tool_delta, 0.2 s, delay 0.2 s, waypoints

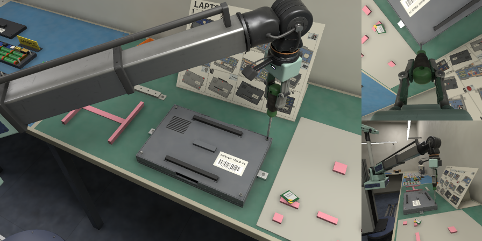R 206 620 632, 1 100 0, -50 0 87, 31. Base. Camera 820, -4 74 67, 100 6 0

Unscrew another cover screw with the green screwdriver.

R503500503500501416491 B500499500
